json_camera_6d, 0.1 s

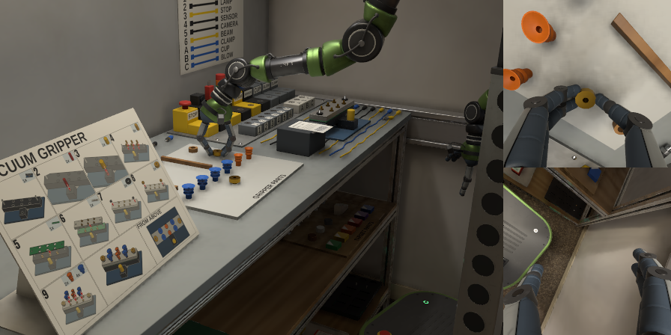R 698 23 1998, -15 64 75, -4 -76 64, 126, tips 0 -75 146, 12 74 147, -12 74 147. L -100 -50 1699, -1 94 35, -99 4 -13, 20, tips 0 19 146, 12 -18 147, -12 -19 147. Base. Camera 1440, 1 -94 -35
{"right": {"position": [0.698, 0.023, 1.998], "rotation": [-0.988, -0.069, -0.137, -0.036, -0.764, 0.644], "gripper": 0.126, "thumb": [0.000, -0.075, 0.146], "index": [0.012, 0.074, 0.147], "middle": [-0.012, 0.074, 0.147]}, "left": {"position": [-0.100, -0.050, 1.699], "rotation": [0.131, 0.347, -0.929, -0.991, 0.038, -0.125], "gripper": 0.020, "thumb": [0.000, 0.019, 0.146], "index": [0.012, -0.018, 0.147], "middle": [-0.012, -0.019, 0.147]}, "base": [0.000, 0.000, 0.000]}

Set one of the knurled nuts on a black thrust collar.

{"right": {"position": [0.698, 0.023, 1.998], "rotation": [-0.988, -0.070, -0.137, -0.036, -0.763, 0.645], "gripper": 0.126, "thumb": [0.000, -0.075, 0.146], "index": [0.012, 0.074, 0.147], "middle": [-0.012, 0.074, 0.147]}, "left": {"position": [-0.097, -0.093, 1.685], "rotation": [0.148, 0.346, -0.926, -0.989, 0.046, -0.141], "gripper": 0.005, "thumb": [0.000, 0.010, 0.143], "index": [0.012, -0.012, 0.145], "middle": [-0.012, -0.012, 0.145]}, "base": [0.000, 0.000, 0.000]}
